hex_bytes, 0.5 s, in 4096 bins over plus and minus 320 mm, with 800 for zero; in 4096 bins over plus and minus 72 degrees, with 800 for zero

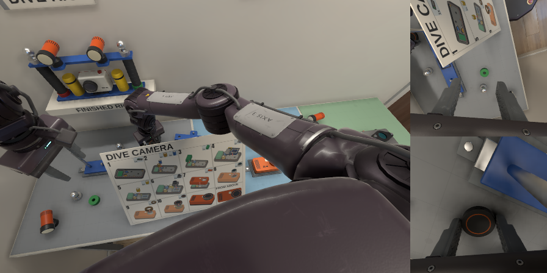R -228 702 415, -8 99 11, -78 0 -62, 48. L -313 401 176, 0 100 0, -25 0 -97, 49. Base. Camera 717, 0 84 54, 100 0 0

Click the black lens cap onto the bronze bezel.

80A7FA7FA800800800A1D8008008008008008008E9800800800
